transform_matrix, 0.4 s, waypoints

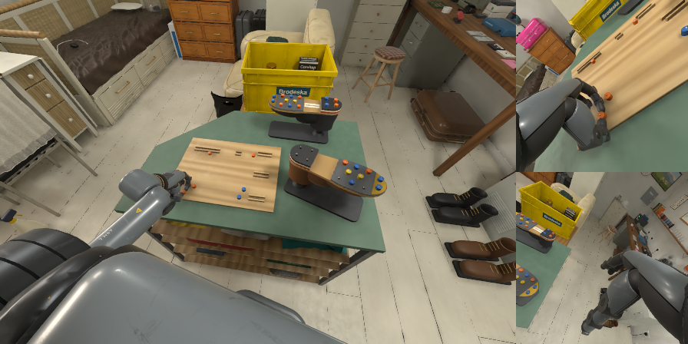R 505 -335 1282, 0 0 -100, 100 0 0, 96, tips 17 -13 122, 29 106 123, 6 107 125, -18 107 121. L 378 416 747, 0 0 -100, -98 -21 0, 3, tips 17 -31 107, 25 -58 109, 6 -44 66, -13 -41 59. Base. Head 21 53. Camera 119 27 1367, 57 22 -79, 36 -93 0
right matrix: 0.001 1.000 0.000 0.505 1.000 -0.001 0.000 -0.335 0.000 0.000 -1.000 1.282; gripper: 0.096; thumb: 0.017 -0.013 0.122; index: 0.029 0.106 0.123; middle: 0.006 0.107 0.125; ring: -0.018 0.107 0.121
left matrix: 0.213 -0.977 0.000 0.378 -0.977 -0.213 0.003 0.416 -0.003 -0.001 -1.000 0.747; gripper: 0.003; thumb: 0.017 -0.031 0.107; index: 0.025 -0.058 0.109; middle: 0.006 -0.044 0.066; ring: -0.013 -0.041 0.059
base: 0.000 0.000 0.000
head: 0.369 0.918

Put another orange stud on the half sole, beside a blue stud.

right matrix: 0.001 1.000 0.000 0.506 1.000 -0.001 0.000 -0.335 0.000 0.000 -1.000 1.281
left matrix: 0.205 -0.979 -0.005 0.388 -0.979 -0.205 0.009 0.378 -0.010 0.003 -1.000 0.800; gripper: 0.000; thumb: 0.017 -0.033 0.107; index: 0.025 -0.056 0.108
